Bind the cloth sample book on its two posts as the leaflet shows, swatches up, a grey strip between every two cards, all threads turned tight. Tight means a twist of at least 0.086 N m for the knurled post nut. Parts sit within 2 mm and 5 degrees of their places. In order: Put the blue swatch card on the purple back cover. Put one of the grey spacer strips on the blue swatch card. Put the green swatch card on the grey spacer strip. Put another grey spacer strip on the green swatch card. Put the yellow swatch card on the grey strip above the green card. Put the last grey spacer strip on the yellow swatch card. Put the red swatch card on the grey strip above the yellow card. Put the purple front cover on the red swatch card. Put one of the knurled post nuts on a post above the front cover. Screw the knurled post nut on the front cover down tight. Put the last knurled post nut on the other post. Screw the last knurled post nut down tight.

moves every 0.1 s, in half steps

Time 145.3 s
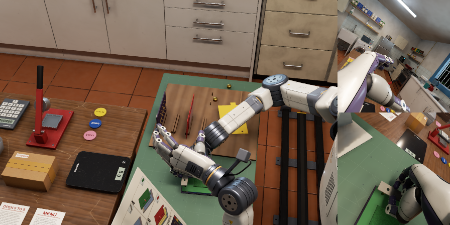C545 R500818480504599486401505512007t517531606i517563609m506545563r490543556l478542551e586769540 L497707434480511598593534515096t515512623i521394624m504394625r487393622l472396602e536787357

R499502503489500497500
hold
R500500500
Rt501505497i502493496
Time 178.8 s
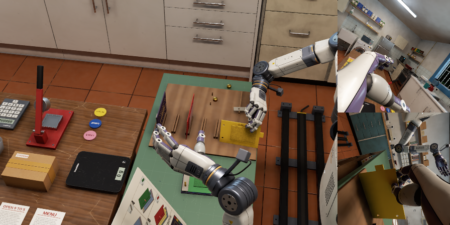C545 R560805533441568456523462410006t519564614i524592626m504578622r490540566l479539559e643734557 L497707434480511598593534515096t515512623i521394624m504394625r487393622l472396602e536787357

Rt500497500i500503500m499511501
Ri498500500m499511502
Rm500507502
hold
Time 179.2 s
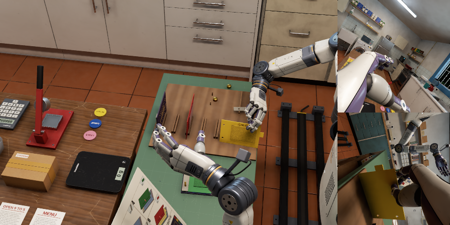C545 R560805533441568456523462410015t519561614i521594626m504590625r490540566l479539559e643734557 L497707434480510598593534515096t515512623i521394624m504394625r487393622l472396602e536787357

Ri499500500m500501501
Rm500500501
hold
R501500502
R501502506502500499500
R503506512
R503510521504500500500
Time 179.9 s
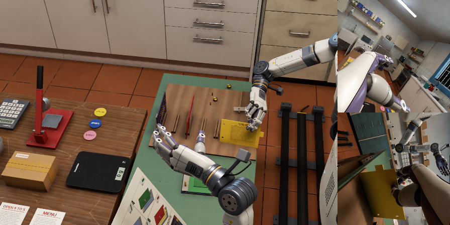C545 R561805534441568457523463410015t519561614i521594626m504589625r490540566l479539559e643734557 L497707434480510598593534515096t515512623i521394624m504394625r487393622l472396602e536787357

R505516527506500499500
R507518531506500499500
R507520531505500497500
R507524531504500500500
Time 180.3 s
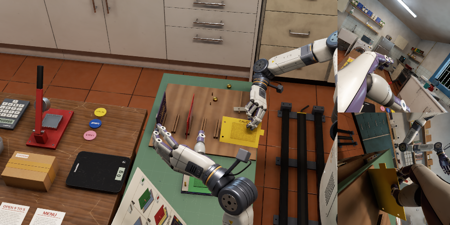C545 R562809540442570460522466409015t519561614i521594626m504589625r490540566l479539559e641734557 L497707434480511598593534515096t515512623i521394624m504394625r487393622l472396602e536787357

R505526527504500500500
R504528526504500500500
R505530523503500498500
R505532520505500497500
